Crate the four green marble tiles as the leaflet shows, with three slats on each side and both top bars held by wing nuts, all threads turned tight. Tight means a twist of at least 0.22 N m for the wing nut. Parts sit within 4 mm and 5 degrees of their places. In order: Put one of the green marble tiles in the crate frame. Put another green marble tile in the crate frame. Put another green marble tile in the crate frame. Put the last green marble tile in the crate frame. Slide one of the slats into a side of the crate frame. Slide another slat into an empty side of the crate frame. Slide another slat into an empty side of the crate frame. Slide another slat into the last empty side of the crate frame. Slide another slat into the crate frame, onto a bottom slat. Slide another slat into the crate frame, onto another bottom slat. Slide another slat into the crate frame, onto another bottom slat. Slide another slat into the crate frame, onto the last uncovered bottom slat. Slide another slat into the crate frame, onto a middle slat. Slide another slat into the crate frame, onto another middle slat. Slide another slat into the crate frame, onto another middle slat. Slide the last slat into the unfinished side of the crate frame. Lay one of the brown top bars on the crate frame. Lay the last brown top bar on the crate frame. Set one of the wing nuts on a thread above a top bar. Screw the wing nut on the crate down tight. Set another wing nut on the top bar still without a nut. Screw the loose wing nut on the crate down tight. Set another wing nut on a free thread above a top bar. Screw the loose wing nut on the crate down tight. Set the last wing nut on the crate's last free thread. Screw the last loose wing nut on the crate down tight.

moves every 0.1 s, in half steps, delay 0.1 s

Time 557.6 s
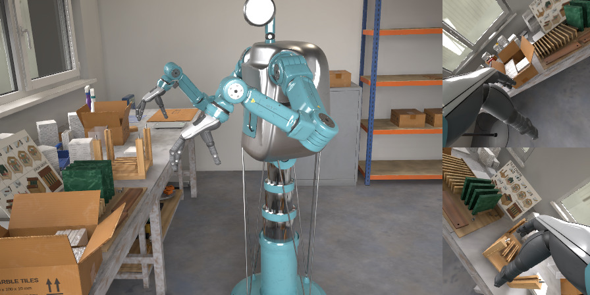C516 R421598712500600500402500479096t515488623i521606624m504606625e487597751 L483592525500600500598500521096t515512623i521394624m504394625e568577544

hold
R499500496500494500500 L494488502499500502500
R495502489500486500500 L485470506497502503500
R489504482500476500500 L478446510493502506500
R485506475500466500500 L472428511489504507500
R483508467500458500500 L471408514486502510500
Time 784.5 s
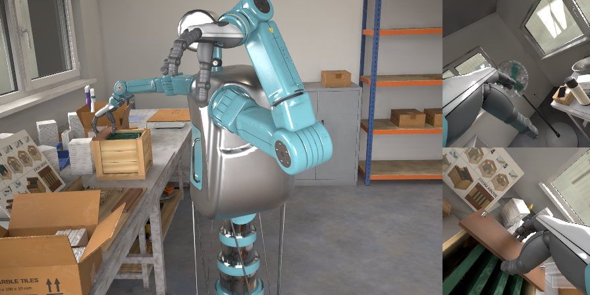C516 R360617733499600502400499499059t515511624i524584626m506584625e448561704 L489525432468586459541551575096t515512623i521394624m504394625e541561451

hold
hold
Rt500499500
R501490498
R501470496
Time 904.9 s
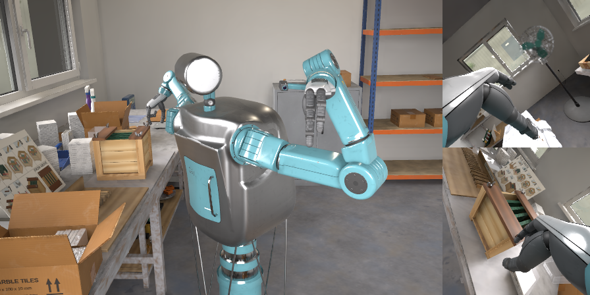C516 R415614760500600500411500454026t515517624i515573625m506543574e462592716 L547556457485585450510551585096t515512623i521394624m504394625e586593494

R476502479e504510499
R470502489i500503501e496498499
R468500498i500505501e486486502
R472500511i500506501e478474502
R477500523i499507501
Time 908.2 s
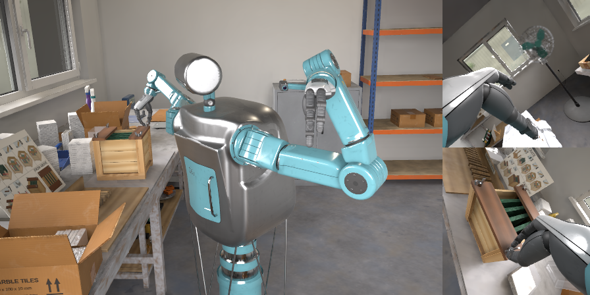C516 R404614757512599506412514454002t515534624i516559624m506544566e455587716 L547556457485585450510551585096t515512623i521394624m504394625e586593494

Rm500500502
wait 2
Rt501502500
Rt501501500
hold
R500500500502510499500t501500500m500500501
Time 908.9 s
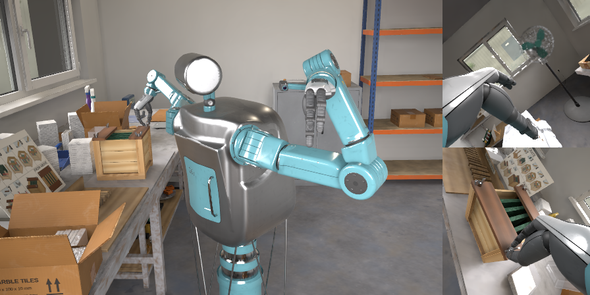C516 R404614757512599506412514454002t515534624i516559625m506544568e455587716 L547556457485585450510551585096t515512623i521394624m504394625e586593494

R501500502502544499500i499500500m500499502
R501500504500582500500t501500500m500499503
R501500504500600500500t501500500i500501500
R501502502501602502500t501499500
R501502502501604502500m500500501
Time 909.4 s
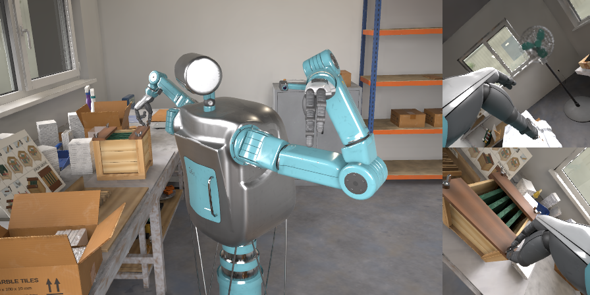C516 R404614757515599499401515508003t514534624i516560625m507543571e468594715 L547556457485585450510551585096t515512623i521394624m504394625e586593494

R501500504499604502500
R501500504499604502500t501503500i500497500
R502500501501604502500t502504499m500501498
R502500501500604500500
R502500501500598500500m500500498
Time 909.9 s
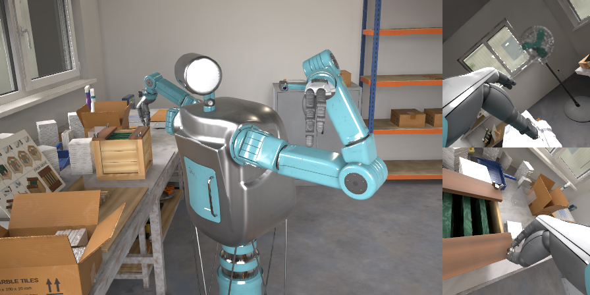C516 R404614757508599489447514584004t511533624i516560625m507544570e472592714 L547556457485585450510551585096t515512623i521394624m504394625e586593494

R502500501501576502500
R502500501501550502500t506503500m500500499
R502500499500526500500i499499499
Rt507502500i499500499m500500501
hold
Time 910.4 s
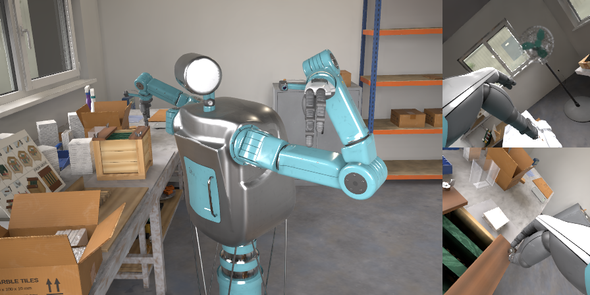C516 R403614758501599487493513599005t507532624i517560625m507544569e469590715 L547556457485585450510551585096t515512623i521394624m504394625e586593494

Ri499500500m500500502
Rt508503500i499499500
R502500499498472499500t508502500m500500501
R502500499498428499500t508500501i499501500m500500502
R502486499498424501500t507498501i499504500
